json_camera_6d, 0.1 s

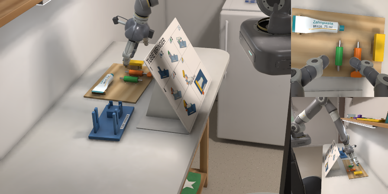R -64 -161 1948, -25 75 61, 30 -54 79, 40, tips 0 -33 176, 30 121 160, 0 30 178, -30 125 157. Base. Camera 911, -5 -88 -48
{"arm": {"position": [-0.064, -0.161, 1.948], "rotation": [-0.921, -0.378, 0.091, 0.299, -0.541, 0.786], "gripper": 0.040, "thumb": [0.000, -0.033, 0.176], "index": [0.030, 0.121, 0.160], "middle": [0.000, 0.030, 0.178], "ring": [-0.030, 0.125, 0.157]}, "base": [0.000, 0.000, 0.000]}

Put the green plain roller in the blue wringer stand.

{"arm": {"position": [-0.061, -0.163, 1.952], "rotation": [-0.916, -0.391, 0.093, 0.308, -0.535, 0.786], "gripper": 0.040, "thumb": [0.000, -0.033, 0.176], "index": [0.030, 0.125, 0.156], "middle": [0.000, 0.031, 0.178], "ring": [-0.030, 0.125, 0.157]}, "base": [0.000, 0.000, 0.000]}
